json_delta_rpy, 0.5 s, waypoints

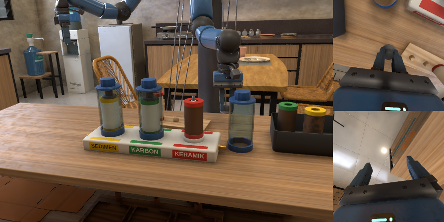R 620 -150 294, 0 0 -100, 0 100 0, 94. L 177 604 90, 0 0 -100, 87 -50 0, 23. Base. Camera 732 1419 409, -35 -88 -32, -92 39 -4

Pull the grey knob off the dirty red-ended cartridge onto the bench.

{"right": {"position": {"x": 0.2, "y": 0.7, "z": -0.2}, "rotation": {"roll": -0.1, "pitch": 0.0, "yaw": 0.0}}, "left": {"position": {"x": -32.0, "y": -16.6, "z": -65.4}, "rotation": {"roll": -0.3, "pitch": 0.2, "yaw": 3.0}, "grip": 0.00}, "base": {"forward": 0.1, "left": -0.1, "turn_left": 0.0}}
